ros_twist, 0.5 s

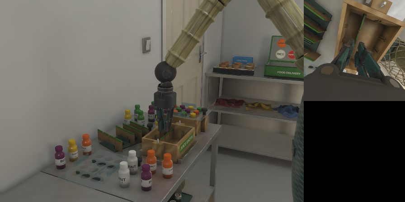R 659 -257 925, 1 0 -100, -99 12 -1, 14. Base. Camera 316 845 1399, 33 -90 -30, -94 -34 -1

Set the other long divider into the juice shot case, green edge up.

twist: {linear: {x: 0.104, y: 0.025, z: 0.087}, angular: {x: 0.00, y: 0.00, z: 0.62}}
gripper: {position: 0.019}
cmd_vel: {linear: {x: 0.000, y: 0.000}, angular: {z: 0.000}}
